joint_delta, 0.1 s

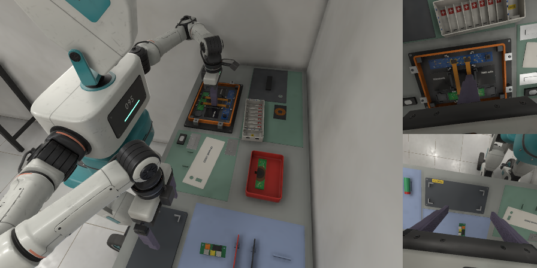R joints 133 62 -112 124 -64 94 -123, 343 -261 907, 0 0 -100, -3 100 0, 128. L joints 88 72 -74 129 -82 101 60, 337 291 832, 0 0 -100, 4 -100 0, 0. Torso joints 206. Base. Camera 545 -468 1519, -23 62 -75, 96 28 -6

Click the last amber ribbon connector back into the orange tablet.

R498496500497500499500500 L483503491502481484495500 B500500500
